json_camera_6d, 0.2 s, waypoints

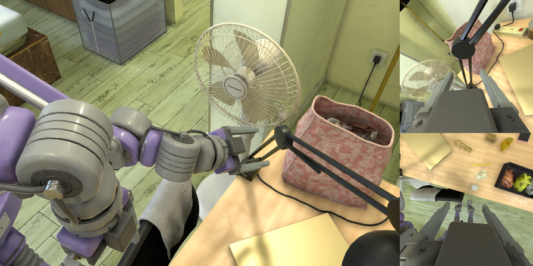R -114 177 506, 0 68 74, -40 68 -62, 80. L 127 31 824, 70 -4 71, 27 94 -21, 66. Camera 886, 0 -68 -74
{"right": {"position": [-0.114, 0.177, 0.506], "rotation": [0.918, 0.290, -0.271, -0.397, 0.678, -0.618], "gripper": 0.080}, "left": {"position": [0.127, 0.031, 0.824], "rotation": [0.661, -0.340, -0.668, 0.271, 0.939, -0.210], "gripper": 0.066}}

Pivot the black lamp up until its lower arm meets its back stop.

{"right": {"position": [-0.114, 0.177, 0.506], "rotation": [0.918, 0.291, -0.271, -0.397, 0.678, -0.618], "gripper": 0.080}, "left": {"position": [0.134, 0.031, 0.829], "rotation": [0.662, -0.340, -0.667, 0.270, 0.939, -0.212], "gripper": 0.066}}
